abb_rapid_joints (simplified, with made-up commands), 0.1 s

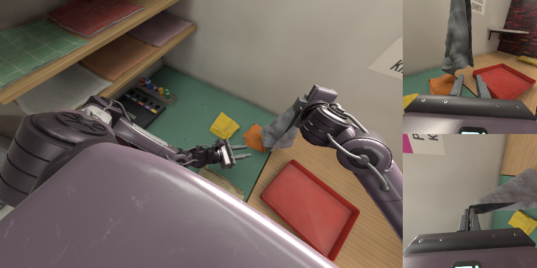R joints 46 34 -56 117 -23 -70 -10, 590 -33 456, 87 15 -46, -45 -8 -89, 2. L joints 30 50 -97 101 38 1 -135, 447 47 215, 72 -67 -21, -68 -73 0, 28. Torso joints 943. Base. Head 35 59. Camera 111 39 837, 42 29 -86, 57 -82 0
T_ROB_R: MoveAbsJ [45.6,34.4,-55.8,116.9,-23.3,-69.9,-9.7], v10, fine, tool0;
T_ROB_R: g_MoveTo 1.6;
T_ROB_L: MoveAbsJ [30.5,49.8,-97.4,100.7,38.1,0.6,-134.6], v10, fine, tool0;
T_ROB_L: g_MoveTo 28.3;
Set_torso [942.5];
Set_base [0.0,0.0,0.0];
Set_head [34.8,59.4];

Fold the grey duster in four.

T_ROB_R: MoveAbsJ [45.6,34.4,-55.8,116.9,-23.2,-69.9,-9.7], v10, fine, tool0;
T_ROB_R: g_MoveTo 0.0;
